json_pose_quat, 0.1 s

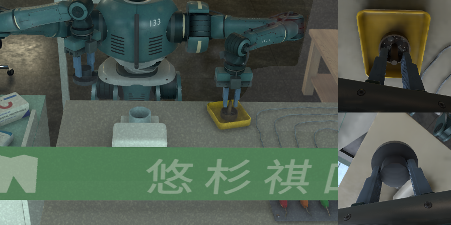R 336 -159 162, -1 0 -100, -74 67 1, 40. L 354 304 58, 0 0 -100, -4 100 0, 23. Base. Camera 1871 12 1032, -83 5 -56, 4 100 4
{"right": {"position": [0.336, -0.159, 0.162], "rotation": [0.003, 0.407, -0.913, -0.002], "gripper": 0.040}, "left": {"position": [0.354, 0.304, 0.058], "rotation": [0.002, -0.020, 1.000, -0.002], "gripper": 0.023}, "base": [0.000, 0.000, 0.000]}

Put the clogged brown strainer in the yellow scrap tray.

{"right": {"gripper": 0.030}, "left": {"gripper": 0.032}}
